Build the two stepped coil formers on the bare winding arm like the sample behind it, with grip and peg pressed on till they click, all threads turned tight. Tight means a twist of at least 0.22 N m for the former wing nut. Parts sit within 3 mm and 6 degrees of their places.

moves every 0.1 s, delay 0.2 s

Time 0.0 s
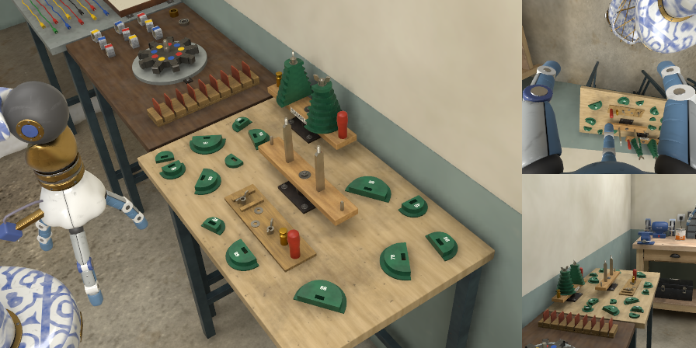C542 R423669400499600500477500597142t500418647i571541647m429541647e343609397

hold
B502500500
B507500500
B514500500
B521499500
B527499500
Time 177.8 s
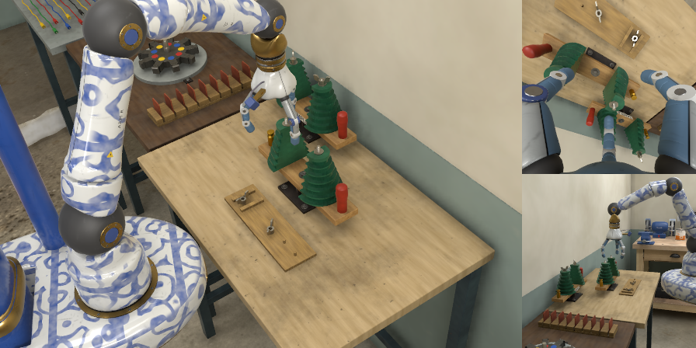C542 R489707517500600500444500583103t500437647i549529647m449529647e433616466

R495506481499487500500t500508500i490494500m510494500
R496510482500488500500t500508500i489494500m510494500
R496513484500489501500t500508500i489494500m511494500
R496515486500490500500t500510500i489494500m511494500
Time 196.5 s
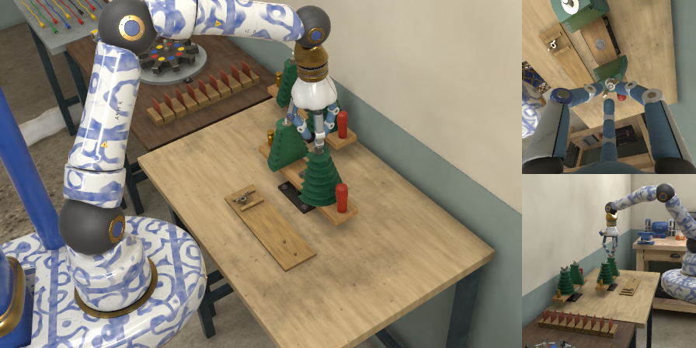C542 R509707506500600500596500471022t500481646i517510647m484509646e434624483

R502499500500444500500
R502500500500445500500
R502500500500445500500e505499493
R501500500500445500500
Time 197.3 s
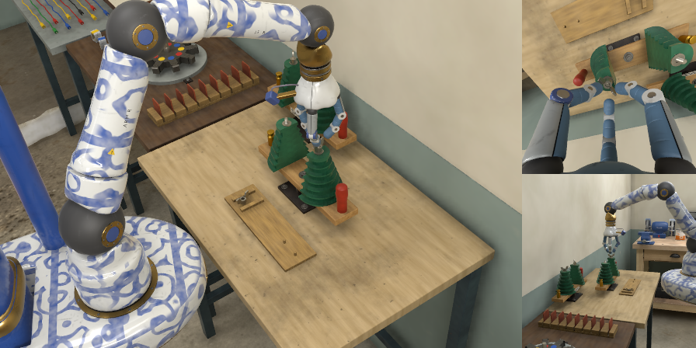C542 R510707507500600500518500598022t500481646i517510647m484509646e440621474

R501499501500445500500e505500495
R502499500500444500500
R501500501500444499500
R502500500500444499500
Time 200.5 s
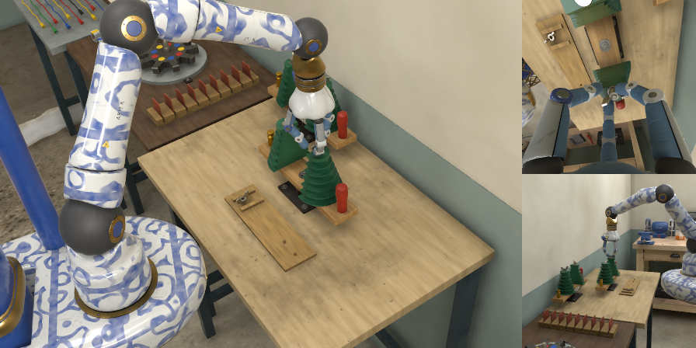C542 R507713507500600500589500455023t500481646i516510646m483509647e433626486

R504500502501556499500
R504500502500557499500
R504500501500556500500i499501500
R505500500500555500500e498515517
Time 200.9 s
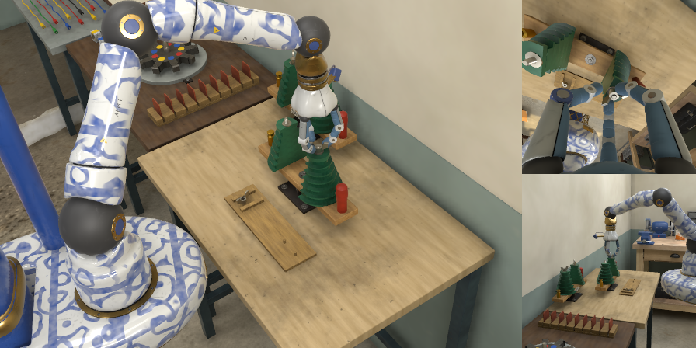C542 R509713508500600500536500407023t500481646i516510647m483509647e432630491

R504500499501548500500m502499499e498514515
R503501499500539500500
R501500499500523500500
R500500500500508500500
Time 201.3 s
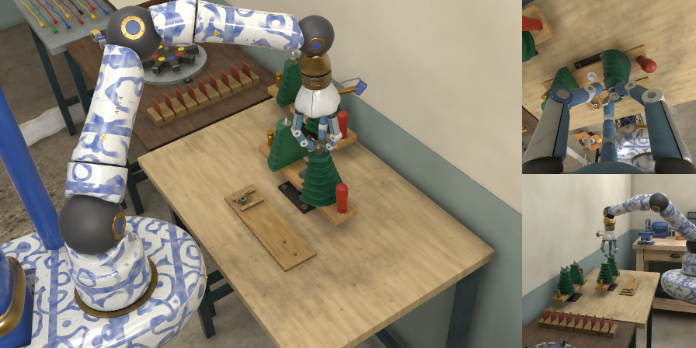C542 R510713508500600500462500408023t500481646i516510647m483510647e431635498

hold
hold
R500491500500495500500
R500483500500489500500
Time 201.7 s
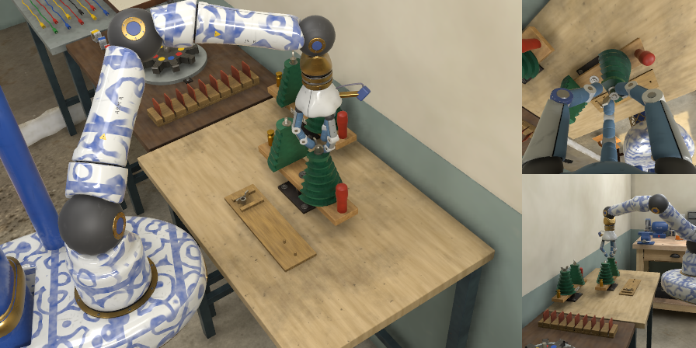C542 R511713508500600500450500414023t500481646i516510647m484510647e431637499

R500484499500481500500
R500492499500472500500i500499500
R500497498500459500500i501499500m499501501
R499499498500449500500
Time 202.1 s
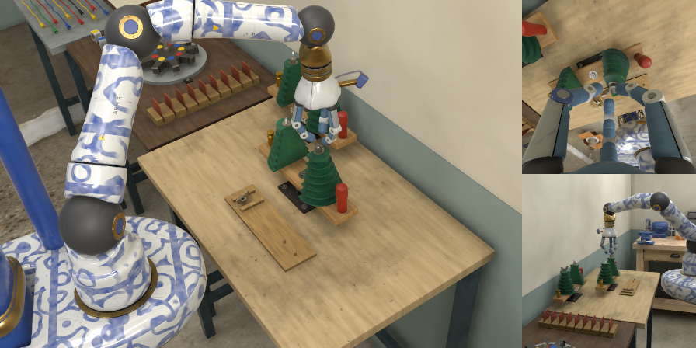C542 R511707508500600500470500405022t500481646i516511647m485509646e431634496

R499499498500446500500e504490487
R500499498500445500500
R500500499500445500500
R500500498500445500500
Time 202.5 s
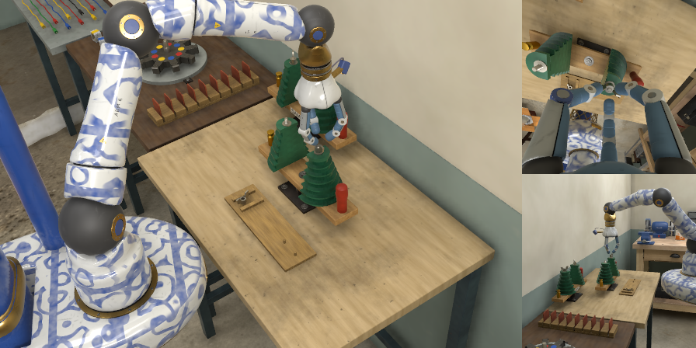C542 R510707507500600500543500410022t500481646i516510647m484510647e433629491

R500499498500445500500
R500499498500444500500e504493488
R500499498500444500500
R499500499500444500500
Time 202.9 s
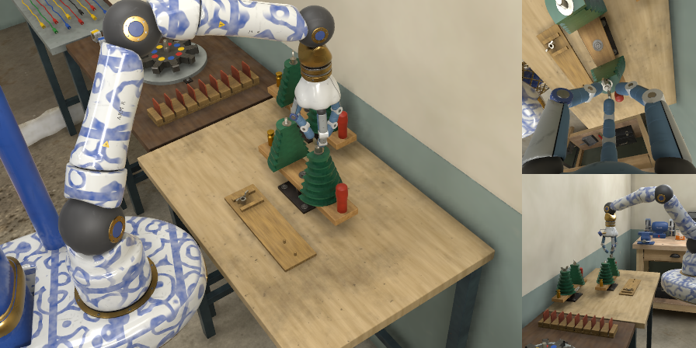C542 R510707507500600500596500471023t500481646i516510647m484510647e435625484

R499500498500445500500
R499500498500445500500
R500499498500445500500e504496491
R500500498500444499500
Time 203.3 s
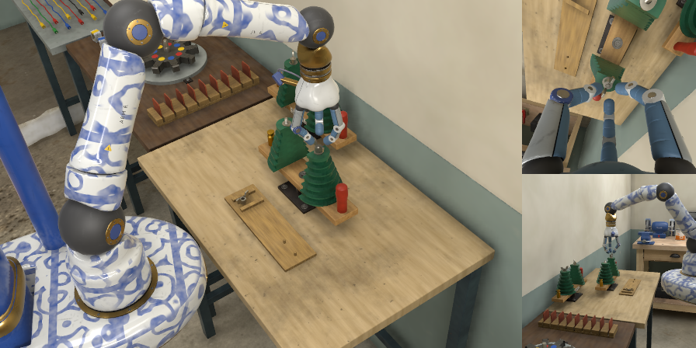C542 R510707506500600500585500552023t500481646i516510647m484510647e437623478

R499500499500445499500
R499499499499445500500
R500500498499445500500
R500500498500445500500
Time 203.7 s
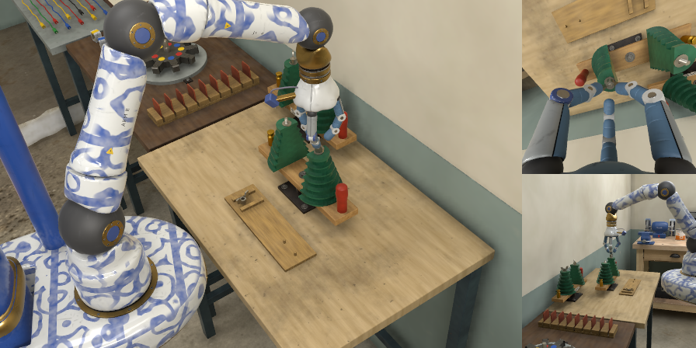C542 R510707505500600500518500598023t500481646i516510647m484510647e439621474

R499499498500444500500e503498493
R499499498500444500500
R500500499500445500500
R500500498500444500500
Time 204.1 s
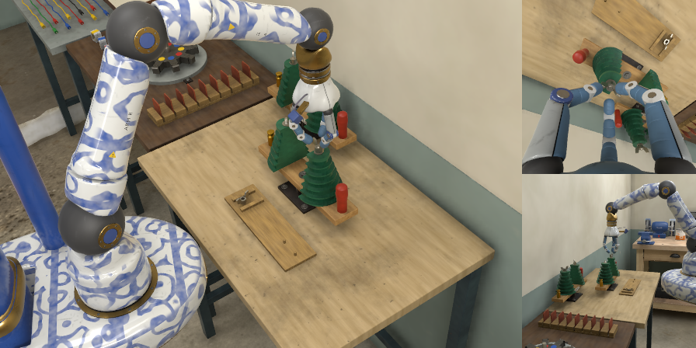C542 R509707505500600500439500580023t500481646i516510647m484510647e441620470

R500500498500444499500
R499500499500446499500
R499502499500455500500
R499505499500465500500e502501499
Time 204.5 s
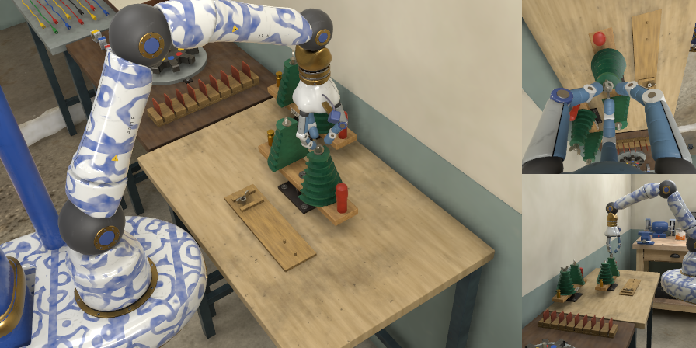C542 R509707504500600500400500509023t500481646i516510647m484510647e443619466

R500512499500479500500
R500516500
R499512500500511500500
R497504500500529500500
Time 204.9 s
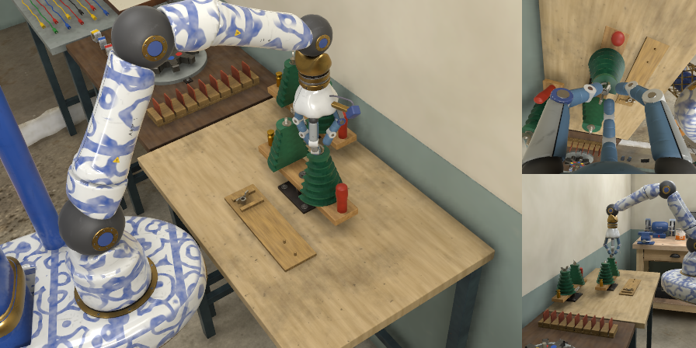C542 R509711504500600500406500465023t500481646i516510647m484510647e444619464

R496500502500543500500
R497499503500552500500
R497500503500555500500
R497500504500556500500t500501501m499498500
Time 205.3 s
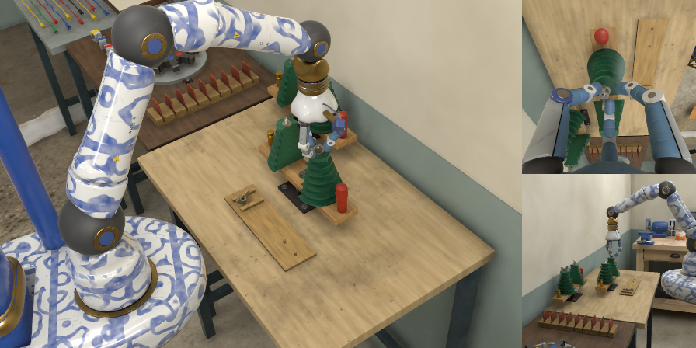C542 R508713504500600500401500512023t500480646i516510647m485511647e444620466

R498500504500556500500e493502512
R499500504500556500500m498498499e493503513
R500500505501556500500e495504512
R501500504501556500500t500502499e496504512
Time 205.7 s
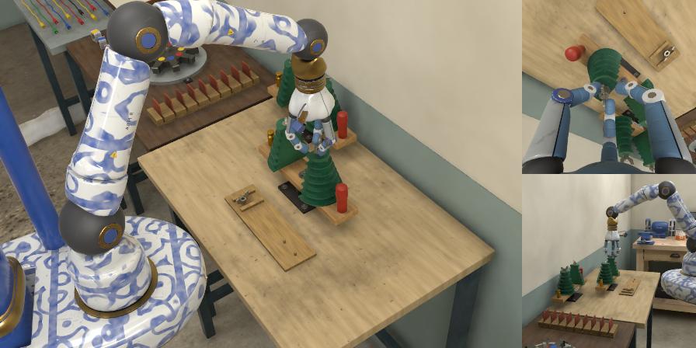C542 R507713506500600500443500582023t500480647i516510647m484510647e441620470

R502500504500556501500
R503500504500556501500t500502499
R503500503500556500500t500502499m499498500
R504500502500555500500
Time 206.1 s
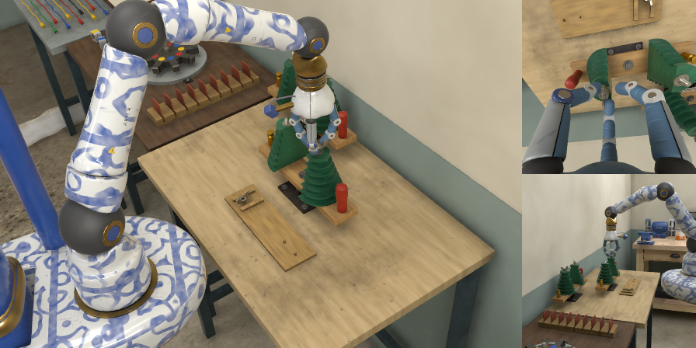C542 R508713508500600500524500597023t500480647i516510647m484510646e439622476

R504500501500556500500e495507514
R504500500500556500500m499498501e494507515
R504500500501556499500t500502499e495507513
R504500499501556500500e496507512
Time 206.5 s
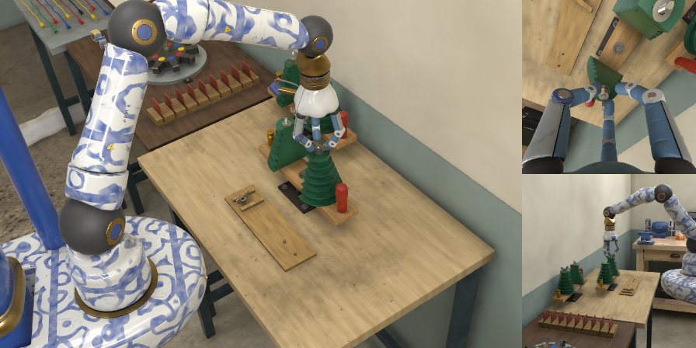C542 R510713508500600500588501547023t500481647i516510647m483510646e438625481

R504500497500556500500t500502499e496508513
R504501497500556500500m500499500e496508513
R502500496500556500500m500499499e495508512
R501500496500556500500m501499499e494508512
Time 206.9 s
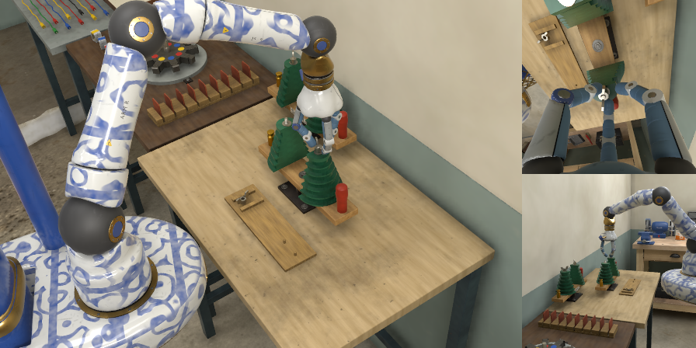C542 R512713507500600500589500455023t500481646i516510647m483509647e436629488

R501501495500556500500e494509513
R500500495500556500500e494509513
R499500495500557500500e493510513
R498500496500555500500m500498500e493510513
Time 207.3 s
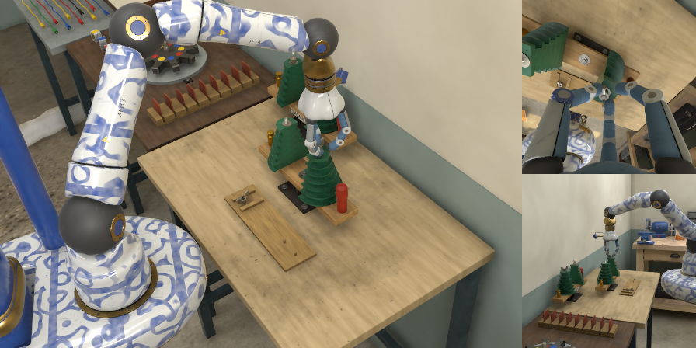C542 R512713506500600500537500407022t500481646i516510647m484510647e434632492

R497500497500548500500e493509511
R498500497500539500500t500501500
R499500498500523500500m499497500
hold
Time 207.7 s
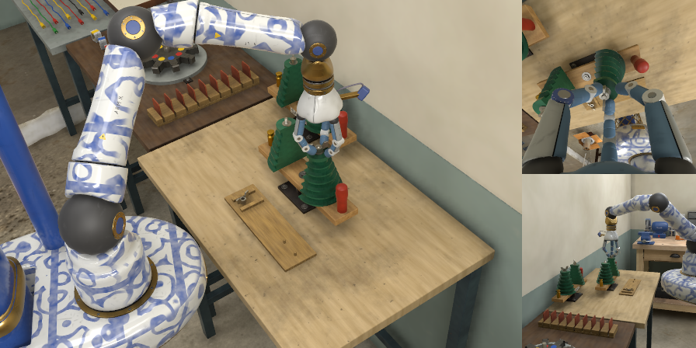C542 R511713504500600500462500408022t500481646i516510647m484510647e432636498

hold
hold
R500491500500495500500
R500483500500490500500
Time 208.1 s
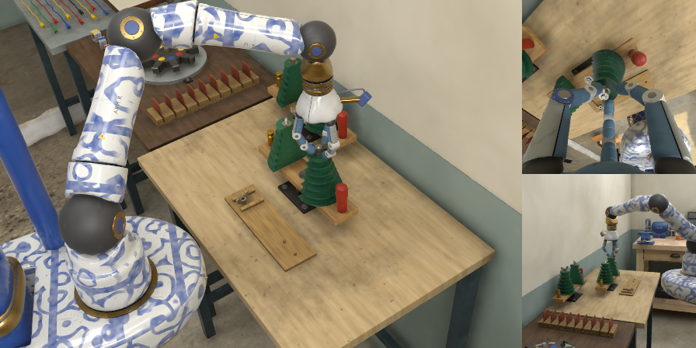C542 R511713504500600500450500413022t500481647i516510647m483509647e431637499

R500484500500481500500
R499492501499471500500t500499500m500500499
R499497501500459500500t500499500m501502500
R499499501500450500500e503490488
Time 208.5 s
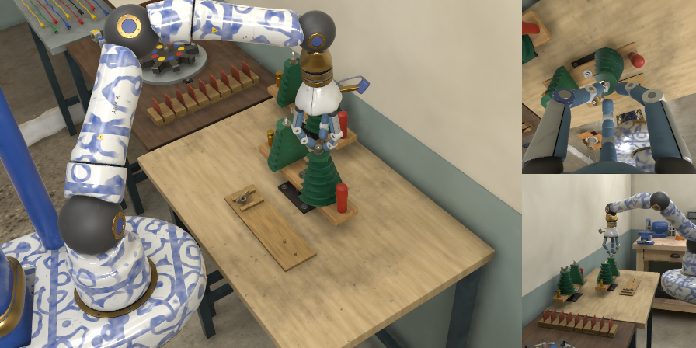C542 R511708504500600500470500405022t500482646i516510647m483508647e431634496

R499499501500446500500
R499500502500445500500
R499499501500444500500
R499499501500444500500e504492488
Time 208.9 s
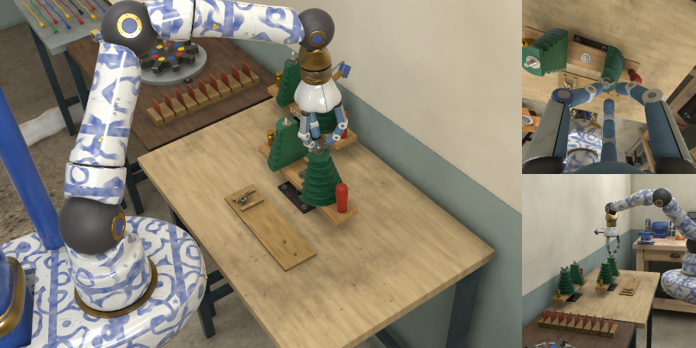C542 R510707505500600500543500410022t500481646i516510647m484510647e432629491

R499500501500444500500
R499500501500445500500
R499499501500445500500
R499499501500444500500
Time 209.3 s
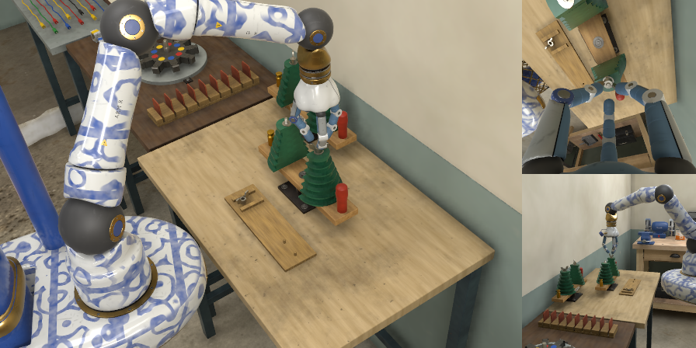C542 R510708505500600500596500472022t500481646i516510647m484510647e434625485

R499500501500444500500e505496490
R499500501500445500500
R498500502500445500500
R499500501500444500500
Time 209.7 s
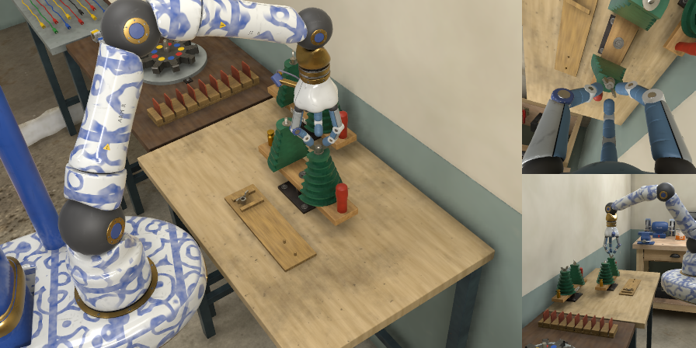C542 R509708506500600500585500552022t500481646i516510647m484510647e436623479

R499499501500445500500
R499499501499445500500e503498493
R499500501499444499500
R499500501500445500500
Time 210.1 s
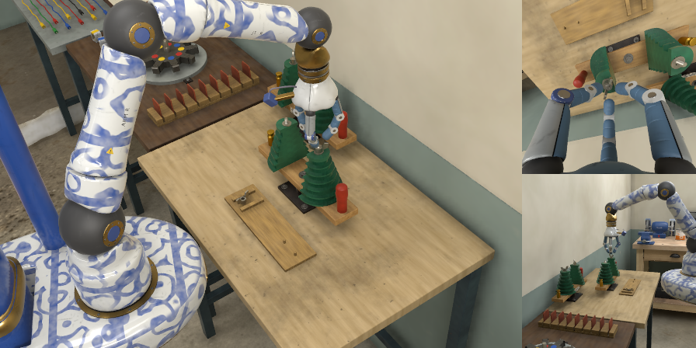C542 R509707506500600500508500600022t500481646i516510647m484510647e439621474

R499499500500445500500
R499500501500445500500
R498500502500444500500e503499495
R499500501500444500500
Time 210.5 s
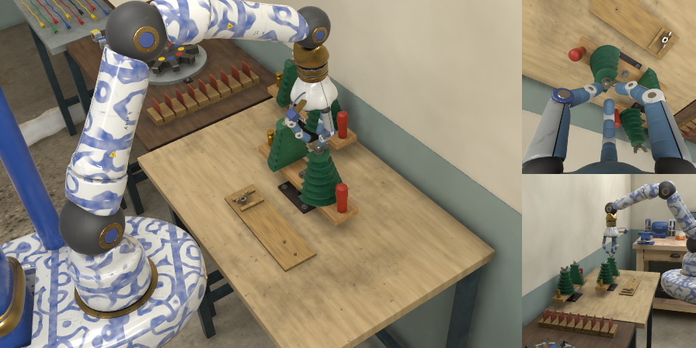C542 R508707507500600500440500580022t500481646i516510647m484510647e440620471

R499500501500444500500
R499500501500446500500
R499501501500454499500
R499504500500466499500
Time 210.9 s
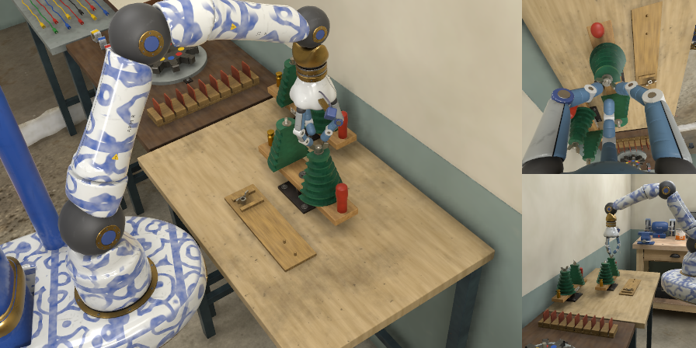C542 R508708507500600500400500508022t500481646i516510647m484510647e442620468

R499511500500479500500
R500517500
R501513501500511500500
R502504502501529500500e498502509
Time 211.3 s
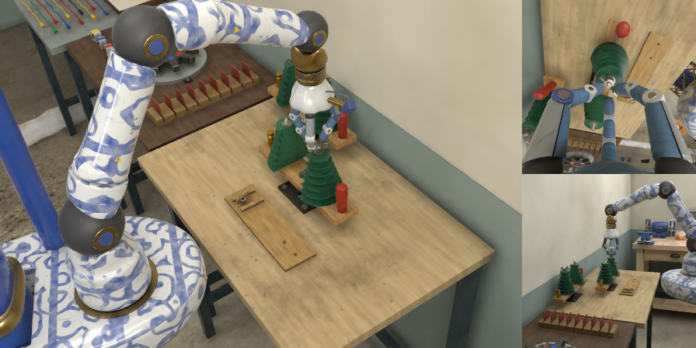C542 R508712508500600500406500465022t500481646i516510647m484510647e445620466

R503500502501544500500
R504500502500553500500
R504500501500557500500
R504500500500557500500i498500499
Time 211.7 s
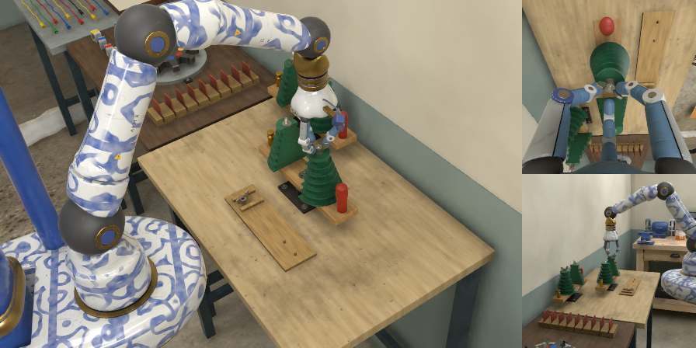C542 R509713508500600500401500513023t500481646i518510647m484510647e444621469

R504500499500556501500
R504500499500557501500i498500499e496504512
R504500498500557500500i498500500e494504512
R503500497500557500500e494504510
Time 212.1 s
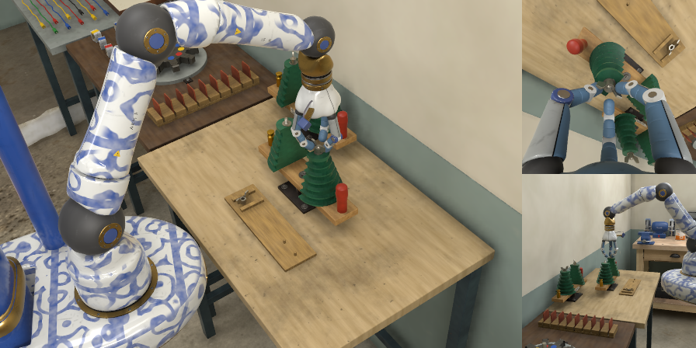C542 R511713508500600500444500583023t500481646i518510647m484510647e443622473

R502500496500557500500i497500500
R501500496500558500500
R500500496500557500500i497500499
R500500495500557500500e492503511
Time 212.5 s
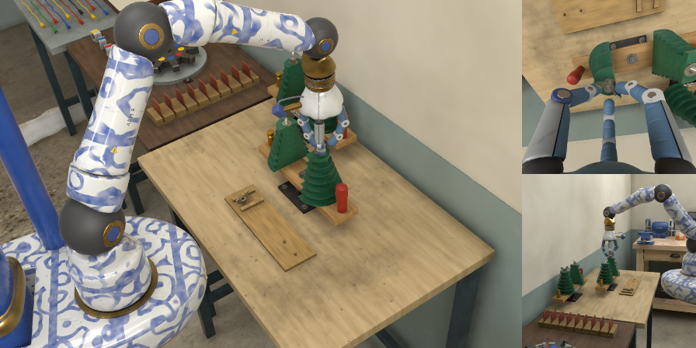C542 R512713507500600500527500596023t500481647i517509647m484510647e441624478

R499500496500556500500t500501500e491504512
R498500497500556500500e491503511
R497500496500557500500
R496500497500558500500t500501500
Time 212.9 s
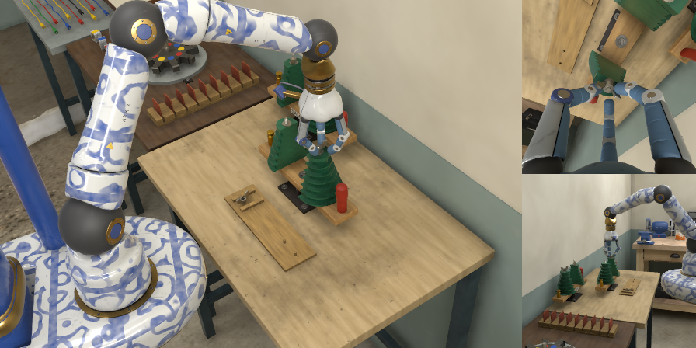C542 R511713505500600500590500544022t500481647i516509647m484510647e438625482

R496500499500557500500i499500499e489506513
R496500499500556500500e489508515
R495500500500557500500e489508514
R496501501500557500500i499500500e489509514
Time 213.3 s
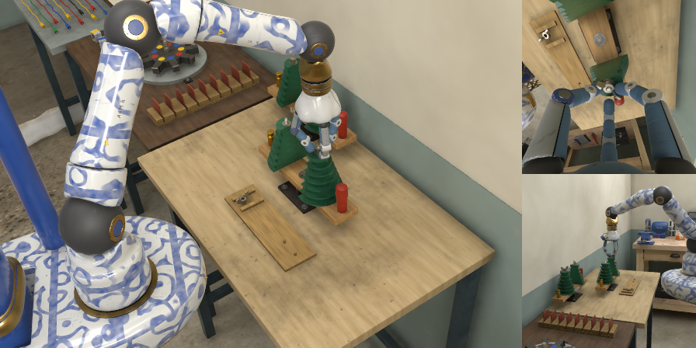C542 R509713504500600500587500451022t500481647i516510646m484510647e433628489

R497501502500557499500e490511516
R497500503500557500500
R498501504500557500500
R499501504500556500500t500499500e493516517
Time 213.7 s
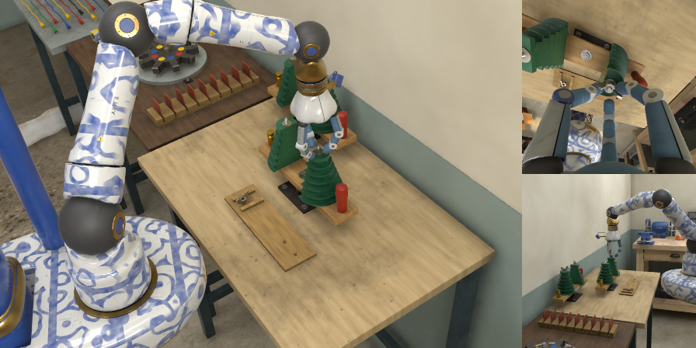C542 R508713504500600500530500405022t500482647i518510647m484510647e430631494

R500501504500550500500e494516516
R501501503500541500500t500498500i495500498e497513513
R502501501500524500500i493500498
Rt500497501i490500498
